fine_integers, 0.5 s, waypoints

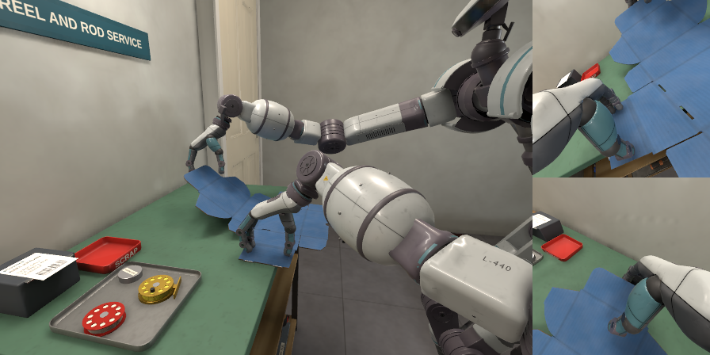R 944 -11 977, -22 24 -95, 97 12 -20, 78, tips 22 9 153, 30 107 154, 6 107 154. L 666 230 844, 6 -1 -100, -100 1 -6, 80, tips 21 -7 153, 29 -106 154, 6 -108 154. Base. Camera 518 856 1211, 23 -94 -27, -97 -23 -1
94357,-1075,97705,-18949,-20802,-374,7784,2153,899,15336,2984,10738,15422,588,10706,15447,66583,23012,84389,-21902,22032,-708,7980,2075,-684,15338,2931,-10605,15435,562,-10803,15361,0,0,0

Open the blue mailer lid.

85932,-1121,106372,-18673,-20557,-1692,7745,2162,974,15335,2984,10543,15523,587,10645,15447,66720,23005,82586,-22125,22241,-155,7931,2149,-805,15396,2932,-10705,15435,566,-10823,15467,8,-9,-2
